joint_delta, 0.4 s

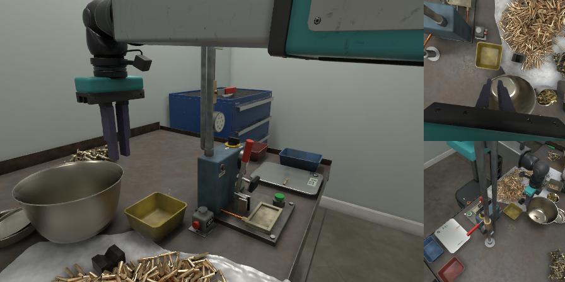R joints -81 93 258 0 -93 -9, 164 770 191, 0 1 -100, -100 0 0, 18. Torso joints 655. Camera -134 332 380, 80 51 -31, 54 -84 2

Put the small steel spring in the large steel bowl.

R543455436496541457500
